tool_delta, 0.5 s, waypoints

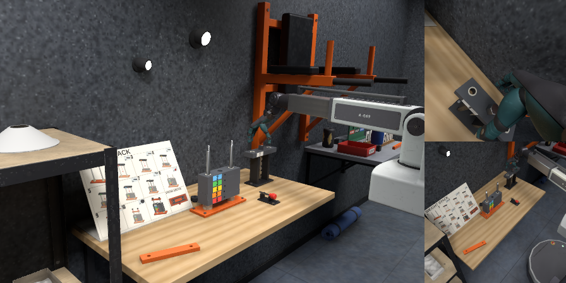R 239 366 1704, 12 99 -1, -82 10 57, 93, tips 15 -8 122, 21 101 119, 4 103 123, -12 103 119, -28 100 99. Base. Camera 586, 0 21 98, 100 -2 0

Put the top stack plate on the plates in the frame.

R483504518500500500500t500500500i500500500m500500500r500501500l500501500 B500500500
